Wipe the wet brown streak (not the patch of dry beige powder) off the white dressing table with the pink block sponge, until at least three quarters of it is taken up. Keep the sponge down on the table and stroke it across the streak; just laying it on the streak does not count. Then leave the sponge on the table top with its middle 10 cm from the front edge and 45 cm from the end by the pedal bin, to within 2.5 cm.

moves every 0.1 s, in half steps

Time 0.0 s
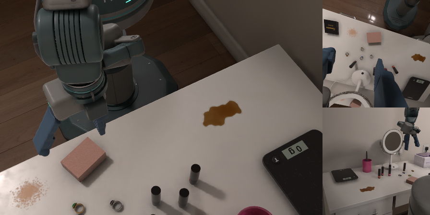C559 R472672343500600500588499548090e464551420

R501498504
R502508508496508499500
R504524516491520498500
R505532519487530497500
R505532519485532495500
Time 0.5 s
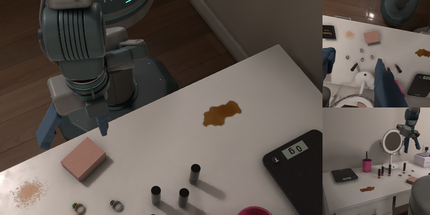C559 R472677346502600494594501534090e464550421

R504528518486532493500
R504526516487530487500
R503526514486530485500
R503524514486532485500
R505522513487532487500
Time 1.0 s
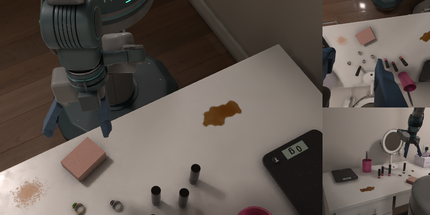C559 R473684348508598482599493510090e462549422

R503522512487532487500
R501524512485532489500
R500524510486532493500
R501524512485534497500
R501526512485534499500
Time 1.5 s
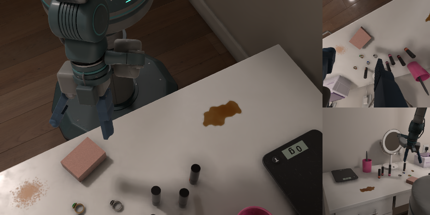C559 R473692351507594466597485479090e463549422

R499530513486534501500
R496532511487534505500
R494534512488534511500
R493534514491532516500
R491536512491532516500
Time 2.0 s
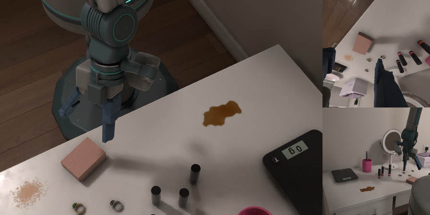C559 R472700353488590457587489453090e471554417

R490540511494532518500
R489540507497530513500
R490536500501528504500
R490524500501520498500
hold
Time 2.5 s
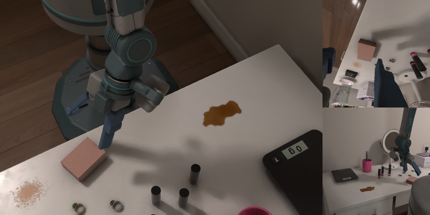C559 R469710353474588461575493434090e478563410

R499500502
R500498502
hold
hold
hold
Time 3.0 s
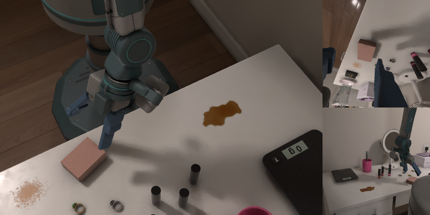C559 R469710353474588461575493434090e477563410

R501496504
hold
hold
hold
R492516492
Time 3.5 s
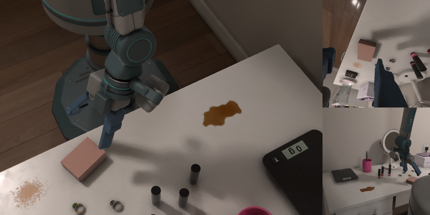C559 R469710353474588461575493434090e478563410

R483536481
R477552472
R475554473
R475550479498502500500
R474540487498502500486
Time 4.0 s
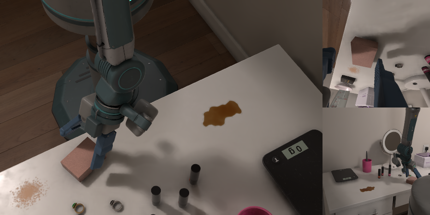C559 R463723347473588461574493433090e475575402

R478528495
R482518500
R490508502
hold
R500498502
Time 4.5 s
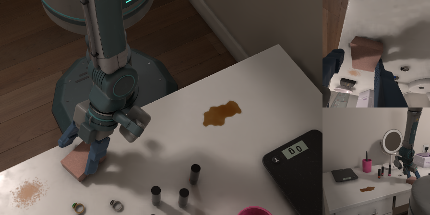C559 R460727346473588461574493433076e472579399

R500498502500498500466
hold
R499498502500500500500
hold
R500498502
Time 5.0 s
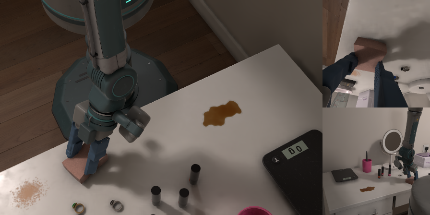C559 R460727346474588461574493434044e472579399

hold
hold
R516474509500496500500
R533454517500492500500
R553444527498480500500
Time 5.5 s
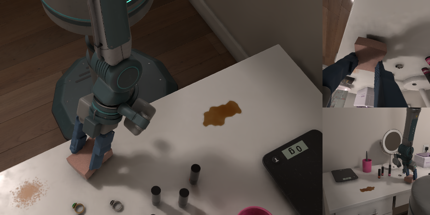C559 R464721348475588460577493437044e474575401

R567454532500468500500
R571468531500460500500
R568478529500460500500
R566488530500460500500
R566492528500460500500
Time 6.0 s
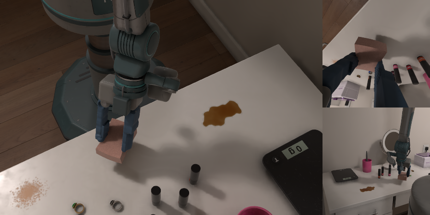C559 R482715355490588454594494467044e481567408

R562496529500460498500
R562496527501460498500
R560498529502460500500
R562498529500460500500
R562500529500458498500
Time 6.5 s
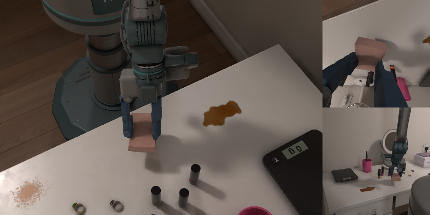C559 R498715362506588453600494502044e486565411

R562500529500460498500
R565502530501460498500
R567508532502460500500
R569518533500460500500
R570526535500462498500
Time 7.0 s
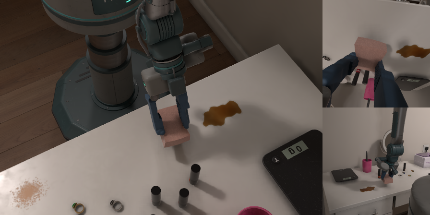C559 R513717369521588458594494533044e492567412

R563534531500470498500
R549538524500480498500
R533538517502490500500
R519530512
R508516506
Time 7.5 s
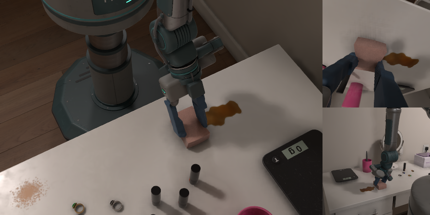C559 R525727375527588462588494548044e500576410

hold
hold
R517500510
R536500520
R554500530
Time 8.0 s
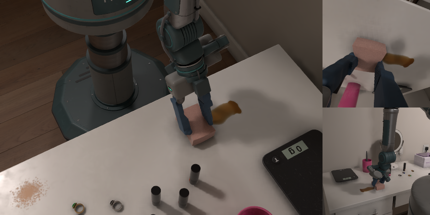C559 R529727377527588462588493548044e503576412

R562500535
R564498538
R564498538
R564498536
R564500536500498498500
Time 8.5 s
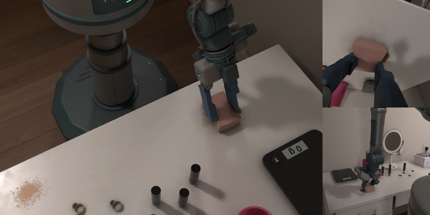C559 R544727385527588462588494547044e516577421

R562500537
R560498535
R550498529
R536498520
R505498503
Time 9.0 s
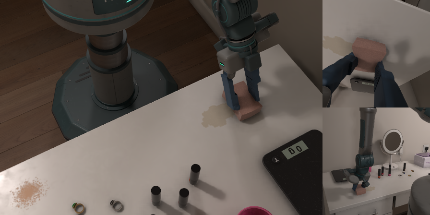C559 R558727394527588462587494548044e526578430

R474498486
R449498473
R437498465
R432498464
R432500464
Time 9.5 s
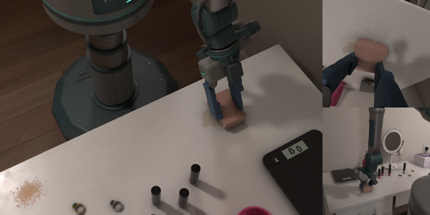C559 R547727387528588462587493548043e518577423

R432500464
R433498466
R435498466
R439498469
R449500475
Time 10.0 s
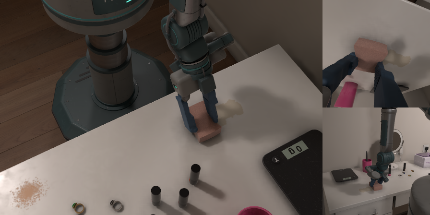C559 R531727378528588462587493548043e506576413

R461500480
R479500488
R491498496
hold
hold
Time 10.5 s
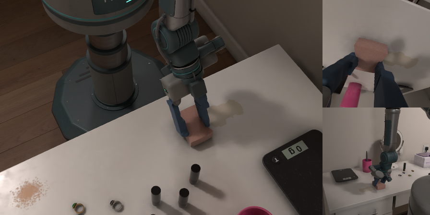C559 R526727375528588462587493548043e501576410

R489480496500504500500
R473460492500506500500
R448452481500512500500
R430462473500518500500
R423484471500520500500
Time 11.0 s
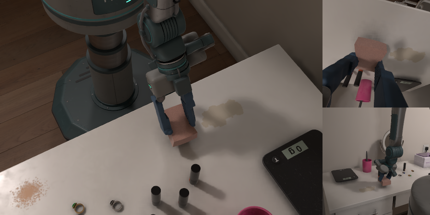C559 R515719371524588460592493539044e494569411

R426504472500518500500
R440522479498516500500
R455528484498512500500
R473530492
R485524495500502502500
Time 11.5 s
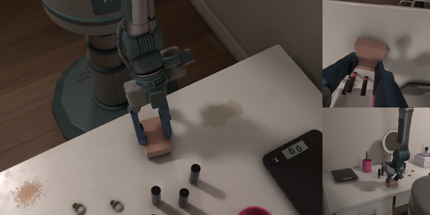C559 R503725366520588457595493530044e486574405

R494512501
R498502500
hold
hold
R500498502500500500529
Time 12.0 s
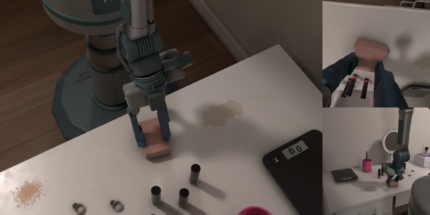C559 R502727366520588457595493530043e486576404

hold
hold
hold
R500496502500500500518
R506490507
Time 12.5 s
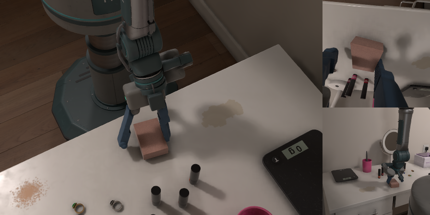C559 R502727366520588458595493530090e486576404

R509480514
R505462521
R496448528
R491430531
R490420535
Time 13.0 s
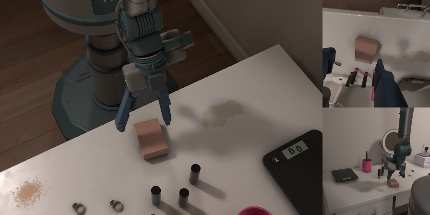C559 R502714372520588457595493530090e485566411

R489416533
R491422531
R491434525
R494446520
R496468511
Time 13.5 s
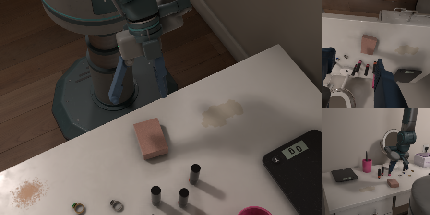C559 R500697378520588457595493530090e480549425

R499486506
hold
hold
hold
hold
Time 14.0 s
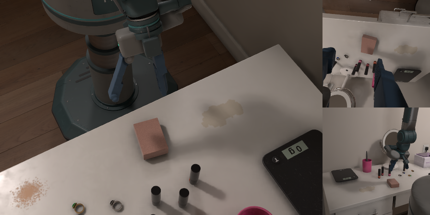C559 R500697379520588458595493530090e479548427

hold
hold
hold
hold
hold
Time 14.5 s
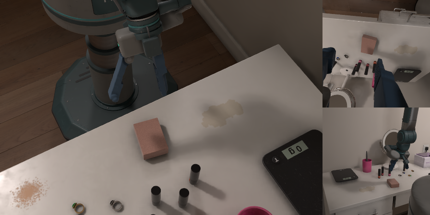C559 R500697379520588458595493530090e479548427

hold
hold
hold
hold
hold
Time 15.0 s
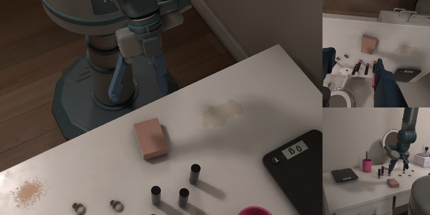C559 R500697379520588458595493530090e479548427

done
